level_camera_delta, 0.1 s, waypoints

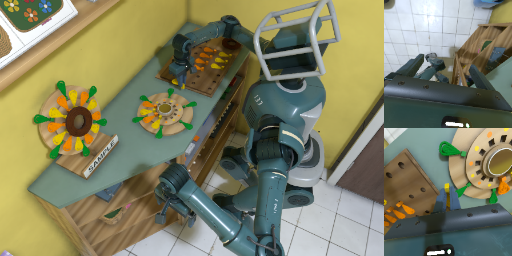R -21 960 1029, 0 100 -1, -68 0 -73, 10. L -27 905 399, 0 100 1, -80 0 60, 110. Base. Camera 1840, 2 78 63, 100 -3 0

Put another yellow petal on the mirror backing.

R410500440500509501490 L500501500499501500500 B500500500
